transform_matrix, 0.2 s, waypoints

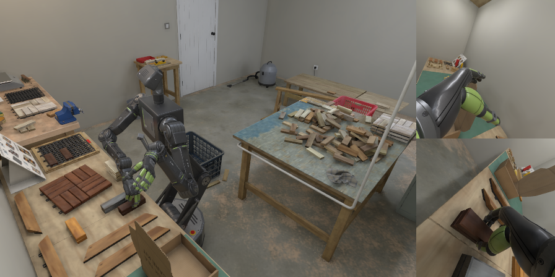R 337 234 37, 30 5 -95, -16 99 0, 41, tips 15 19 124, 24 75 125, 6 75 125, -10 40 59, -21 40 54. L 391 502 413, 92 20 -35, 8 -94 -34, 96, tips 15 12 123, 21 -106 124, 4 -106 125, -13 -107 122, -28 -104 102. Base. Camera 588 1326 1126, -48 -69 -54, -83 56 1
right matrix: -0.938 -0.165 0.304 0.337 -0.158 0.986 0.048 0.234 -0.307 -0.003 -0.952 0.037; gripper: 0.041; thumb: 0.015 0.019 0.124; index: 0.024 0.075 0.125; middle: 0.006 0.075 0.125; ring: -0.010 0.040 0.059; little: -0.021 0.040 0.054
left matrix: 0.393 0.078 0.916 0.391 -0.288 -0.936 0.203 0.502 0.874 -0.343 -0.345 0.413; gripper: 0.096; thumb: 0.015 0.012 0.123; index: 0.021 -0.106 0.124; middle: 0.004 -0.106 0.125; ring: -0.013 -0.107 0.122; little: -0.028 -0.104 0.102
base: 0.000 0.000 0.000

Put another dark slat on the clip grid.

right matrix: -0.938 -0.165 0.304 0.342 -0.158 0.986 0.048 0.226 -0.308 -0.003 -0.951 0.060; gripper: 0.027; thumb: 0.015 0.033 0.121; index: 0.023 0.067 0.124; middle: 0.006 0.067 0.123; ring: -0.010 0.041 0.057; little: -0.021 0.041 0.052
left matrix: 0.392 0.079 0.917 0.391 -0.288 -0.936 0.204 0.502 0.874 -0.344 -0.344 0.413
